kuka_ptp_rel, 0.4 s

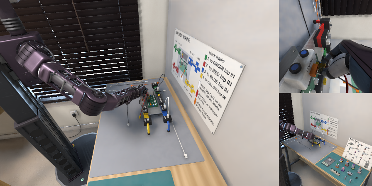R joints 35 56 -67 87 -12 -12 26, 561 -274 92, 66 -29 -69, 53 84 14, 3, tips 12 28 105, 13 50 106, 6 38 52, -8 36 47, -18 35 43. Torso joints 715. Base. Camera 133 -836 646, 43 67 -60, 81 -59 -8

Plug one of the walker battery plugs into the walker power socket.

PTP_REL {A1 -4.41, A2 -1.33, A3 5.93, A4 -0.51, A5 -2.78, A6 1.03, A7 1.61}
GRIP(0.0)
SET_thumb({thumb_x 1.0, thumb_y 5.2, thumb_z -2.6})
SET_index({index_x 0.7, index_y -3.7, index_z -2.1})
